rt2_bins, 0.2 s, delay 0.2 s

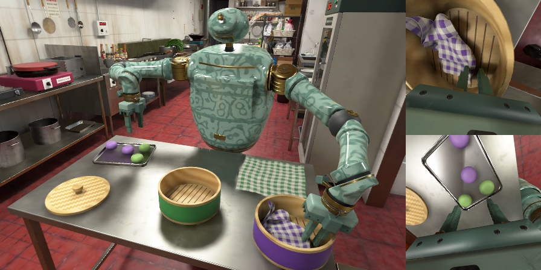R 386 -302 145, 0 0 -100, -100 1 0, 60. L 575 436 41, 4 -24 -97, -21 95 -25, 20. Base. Camera 1124 377 554, -82 -39 -42, -44 90 1

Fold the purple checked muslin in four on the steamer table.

0 128 128 128 128 128 128 115 128 126 143 143 130 128 208 128 128 128
